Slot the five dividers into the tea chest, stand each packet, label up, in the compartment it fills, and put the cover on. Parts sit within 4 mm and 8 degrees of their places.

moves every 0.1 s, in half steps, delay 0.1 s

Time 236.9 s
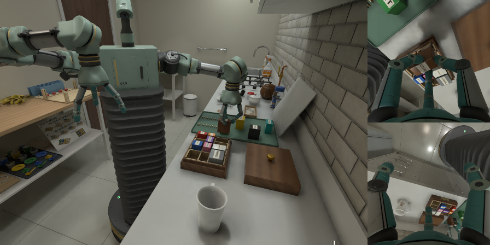C526 R432560403500600500549500587142t500418646i571541646m429541646e362511403 L557592448501600500594500467026t500520646i518489646m481489646e577552512

hold
hold
hold
hold
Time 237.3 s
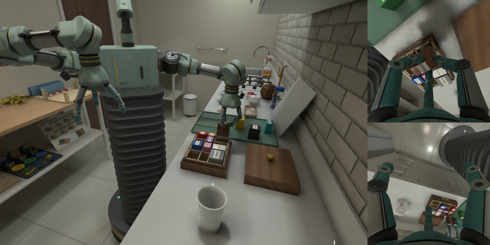C526 R432560403500600500549500587142t500418646i571541646m429541646e362511403 L556594447500600500594500467026t500520646i518489646m481489646e577553512

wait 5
L497498504
L496504505497500499500
L496508505496500500500
L496510505
L497512504
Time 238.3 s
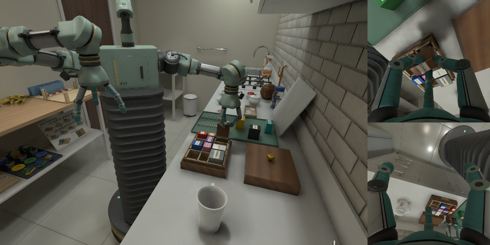C526 R432560403500600500549500587142t500418646i571541646m429541646e362511403 L556594447501600499594499467026t500520646i518489646m481489646e577553513

L497512504
L496514502
L496514502i487505494
L496512502
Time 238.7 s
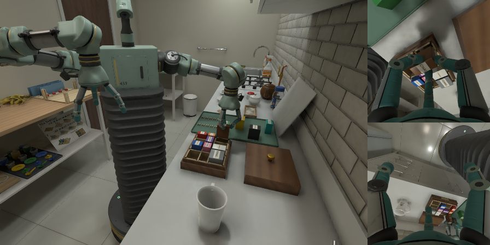C526 R432560403500600500549500587142t500418646i571541646m429541646e362511403 L556597448500600498594499467026t500520646i518489646m481489646e577554514

L496512502
L497512504
L496514502
L498514501
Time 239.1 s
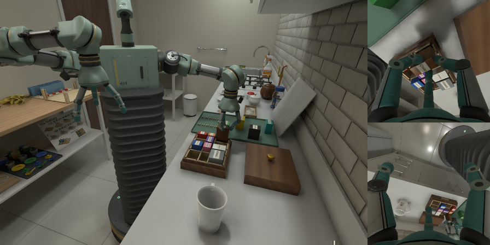C526 R432560403500600500549500587142t500418646i571541646m429541646e362511403 L556599448500600498594499467026t500520646i518489646m481489646e577555514

L498514501499500498500
L498512501m515505493
L496512502
L496512502
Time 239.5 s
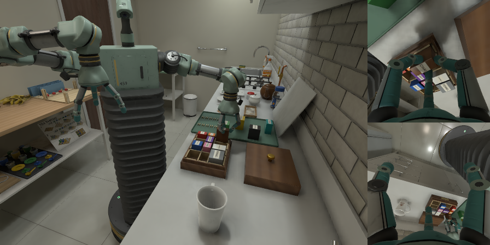C526 R432560403500600500549500587142t500418646i571541646m429541646e362511403 L556602448501600498594499467026t500520646i518489646m481489646e577556515

L497512504
L497512504
L499512503
L498512501
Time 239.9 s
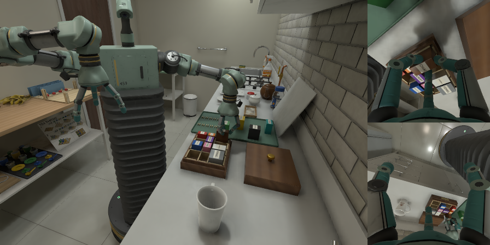C526 R432560403500600500549500587142t500418646i571541646m429541646e362511403 L556604448501600498594499467027t500520646i519489646m481488646e576557515

L498514501
L496514502
L496514502i485505494m514507494
L496512502
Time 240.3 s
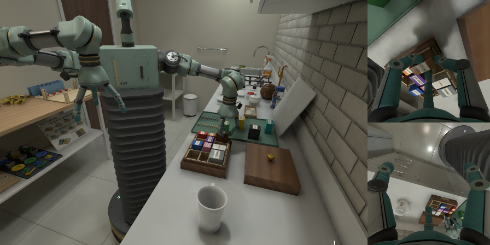C526 R432560403500600500549500587142t500418646i571541646m429541646e362511403 L556607448501600498594499467027t500520646i519489646m481488646e576558515

L498512501
L499512503
L498514501
L496514502
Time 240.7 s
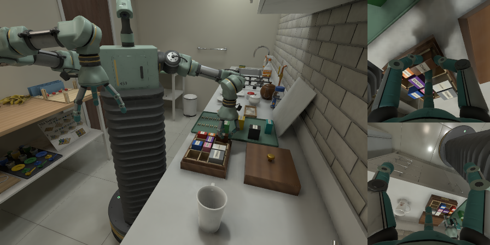C526 R432560403500600500549500587142t500418646i571541646m429541646e362511403 L556609448501600498594499467027t500520646i518489646m481489646e576559516

L496512502
hold
hold
hold
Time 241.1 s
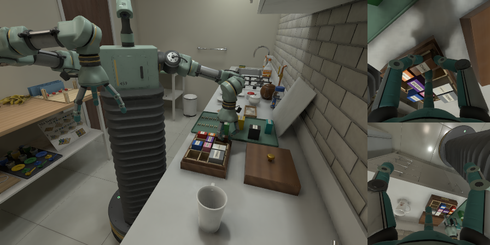C526 R432560403500600500549500587142t500418646i571541646m429541646e362511403 L556611448501600498594498467027t500520646i518489646m481489646e576560516

Lt500493497i487505495m514505494
Lt500497499i494502498m506502498
Lt500501500i501500500m499500500
Lt500502500i501499500m498499500
Lt500503500i502498500m498499500
Lt500503500i502498500m498498500
hold
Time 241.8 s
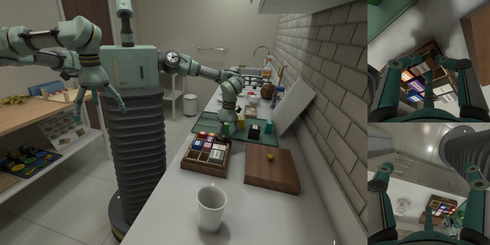C526 R432560403500600500549500587142t500418646i571541646m429541646e362511403 L556612448501600498594499467032t500523646i520487646m478488646e576560516

hold
Lt500502500i502500500
hold
hold
Lt500501500
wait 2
L499480503t500507500i506497500m494497500
L505464506t500514500i512493500m488493500
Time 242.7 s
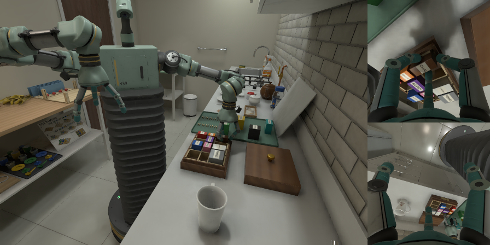C526 R432560403500600500549500587142t500418646i571541646m429541646e362511403 L556612448501600498594499467037t500527646i523487647m477486646e576560516

L523450517
L544448531500502500500i508495500
L572460551
L595476565501502502500
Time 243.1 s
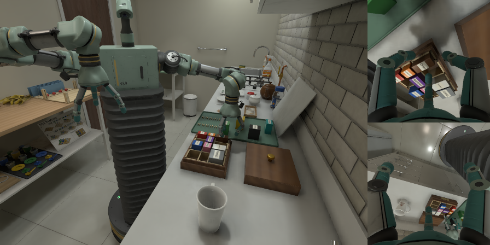C526 R432560403500600500549500587142t500418646i571541646m429541646e362511403 L560605450501600498594498467064t500540646i534480647m466480646e577556518

L613490578m499500500
L622494583t500501501
L622496583500502500500
L615494578
